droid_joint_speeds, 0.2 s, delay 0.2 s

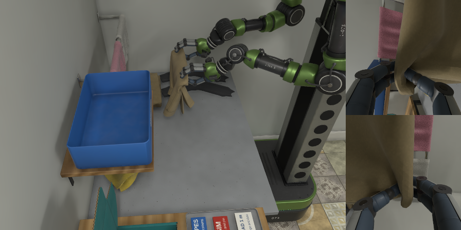R joints -20 -18 113 -19 -57 23, 538 -135 281, 99 0 -15, 14 7 99, 3, tips 0 -8 141, 12 12 146, -12 13 145. L joints -32 -16 111 -22 -59 40, 526 68 281, 99 0 -14, -14 -7 -99, 2, tips 0 8 141, 12 -11 145, -12 -11 146. Torso joints 758. Base. Camera 591 1063 1001, -1 -73 -68, -100 4 -3

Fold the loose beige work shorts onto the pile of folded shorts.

[0.39, 0.12, -0.18, 0.24, 0.28, -0.43, 1.00, 0.000, 0.000, 0.000, 0.000, 0.000, 0.000, 0.000, 0.000, 0.000, -0.14, 0.30, -0.34, -0.22, 0.04, 0.21, 1.00, 0.000, 0.000, 0.000, 0.000, 0.000, 0.000, 0.000, 0.000, 0.000, 0.000, 0.000, 0.000, 0.00]
